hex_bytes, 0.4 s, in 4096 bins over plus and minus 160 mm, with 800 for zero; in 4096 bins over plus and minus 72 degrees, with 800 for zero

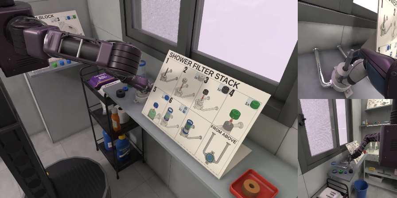R -28 528 826, 15 89 43, 97 -5 -22, 37, tips 13 9 105, 20 59 105, 5 59 106, -8 36 47, -18 35 43. Base. Camera 587, 0 58 81, 100 1 0

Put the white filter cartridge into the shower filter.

8037FD8067FB7FF80D7027FD71580F8048878117FA8A181C800800800800800800800800800
